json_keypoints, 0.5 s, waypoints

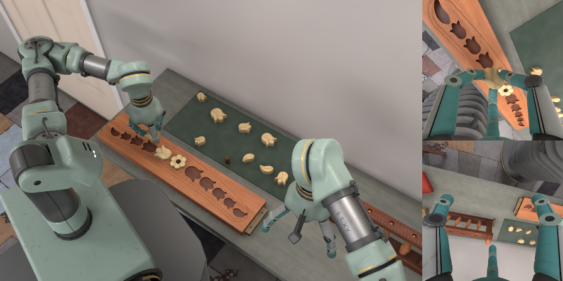R 413 -182 252, 0 0 -100, 0 100 0, 142, tips 0 -82 147, 71 41 147, -71 41 147. L 315 341 99, 0 0 -100, 95 30 0, 34, tips 0 24 147, 21 -13 147, -23 -13 147. Base. Camera 67 -439 1134, 29 51 -81, 82 -57 -7
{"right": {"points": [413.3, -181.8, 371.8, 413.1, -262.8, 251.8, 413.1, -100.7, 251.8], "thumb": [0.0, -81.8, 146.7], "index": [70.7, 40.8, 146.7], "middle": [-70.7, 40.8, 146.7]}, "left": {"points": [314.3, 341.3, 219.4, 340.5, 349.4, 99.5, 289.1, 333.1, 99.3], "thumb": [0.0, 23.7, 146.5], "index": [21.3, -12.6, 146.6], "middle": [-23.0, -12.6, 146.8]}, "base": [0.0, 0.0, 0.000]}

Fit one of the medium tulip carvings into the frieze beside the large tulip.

{"right": {"points": [413.7, -182.2, 371.6, 413.5, -263.1, 251.5, 413.4, -101.0, 251.7]}, "left": {"points": [296.4, 355.8, 174.9, 314.4, 361.3, 54.9, 276.9, 351.3, 55.0], "thumb": [0.0, 19.7, 145.4], "index": [16.1, -9.0, 144.5], "middle": [-18.4, -8.8, 145.2]}}
